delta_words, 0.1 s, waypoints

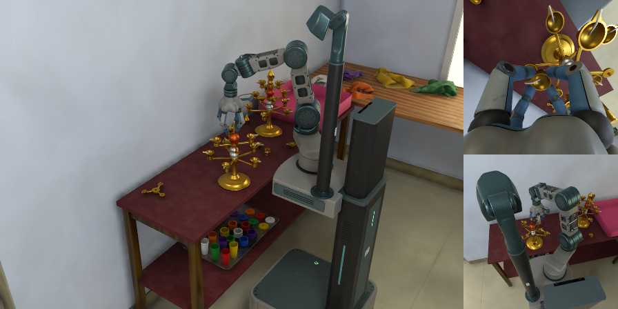R -8 1028 1974, 0 100 -1, -57 -1 -82, 35, tips 0 -27 157, 27 0 157, 0 28 157, -27 0 157. Base. Camera 1273, 0 51 86, 100 0 0

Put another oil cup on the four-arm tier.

R down 5 near 1 tipleft 1 close 14t500507497i488502495m500488495r513502495 B500500500
